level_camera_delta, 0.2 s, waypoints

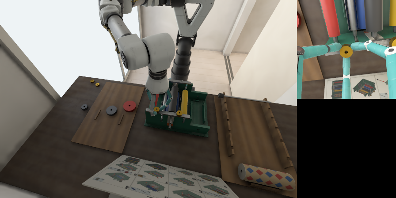R 18 497 345, 0 100 0, 62 0 -78, 21, tips 0 -18 199, 15 8 199, -15 8 199. Base. Camera 644, -3 77 63, 100 4 0

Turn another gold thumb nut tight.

R500499500500481500501t500499500i501501500m500500500 B500499500
